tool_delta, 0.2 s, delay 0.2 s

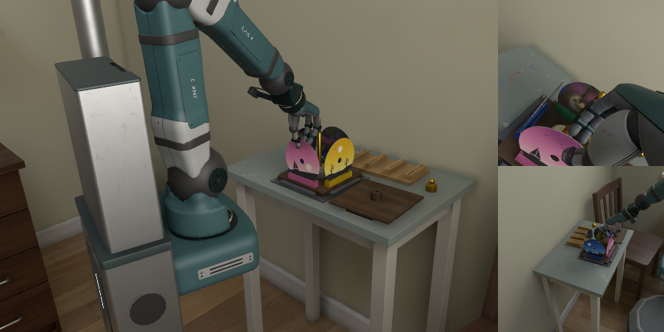R 112 431 1149, -4 99 14, 76 -6 65, 15, tips 16 32 124, 23 61 125, 6 61 125. Base. Camera 565, -2 39 92, 100 6 0

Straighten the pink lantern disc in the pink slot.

R505502502523493496499t500499500i500500500m500500500 B500500500
